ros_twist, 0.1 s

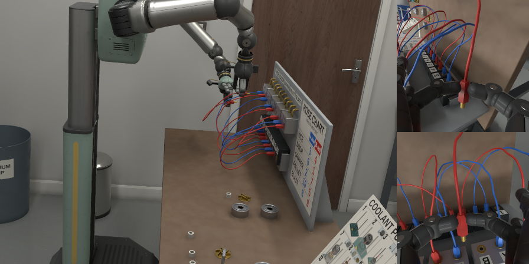R 535 -16 260, 3 16 -99, 5 99 16, 8, tips 0 -15 127, 23 78 145, 0 11 131, -23 77 145. L 523 242 144, 13 -83 -54, -6 53 -84, 7, tips 0 15 128, 23 -80 145, 0 -9 130, -23 -78 145. Base. Camera 244 -2036 818, 6 94 -34, 100 -3 9

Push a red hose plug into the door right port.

right_twist: {linear: {x: 0.153, y: 0.082, z: -0.076}, angular: {x: -0.13, y: 0.02, z: 0.21}}
right_gripper: {position: 0.000}
right_thumb: {thumb_x: 0.000, thumb_y: 0.000, thumb_z: 0.000}
right_index: {index_x: 0.000, index_y: 0.000, index_z: 0.000}
right_middle: {middle_x: 0.000, middle_y: 0.000, middle_z: 0.000}
right_ring: {ring_x: 0.000, ring_y: 0.000, ring_z: 0.000}
left_twist: {linear: {x: 0.206, y: -0.024, z: -0.123}, angular: {x: -0.18, y: -0.07, z: -0.22}}
left_gripper: {position: 0.000}
left_thumb: {thumb_x: 0.000, thumb_y: 0.000, thumb_z: 0.000}
left_index: {index_x: 0.000, index_y: 0.000, index_z: 0.000}
left_middle: {middle_x: 0.000, middle_y: 0.000, middle_z: 0.000}
left_ring: {ring_x: 0.000, ring_y: 0.000, ring_z: 0.000}
cmd_vel: {linear: {x: 0.000, y: 0.000}, angular: {z: 0.00}}
